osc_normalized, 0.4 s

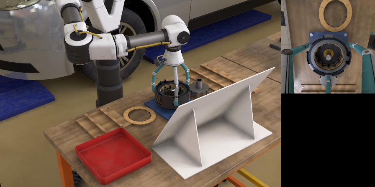R 496 -75 63, 0 0 -100, -79 61 0, 141, tips 0 -74 200, 67 39 200, -68 39 200. Base. Camera 1372 -1108 906, -61 59 -53, 71 71 -3

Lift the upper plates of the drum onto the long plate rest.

[-0.003, 0.018, 0.223, 0.001, 0.005, 0.036, -0.44, 0.000, 0.000, 0.000, 0.000, 0.000, 0.000, 0.000, 0.000, 0.000, 0.000, 0.000, 0.000]
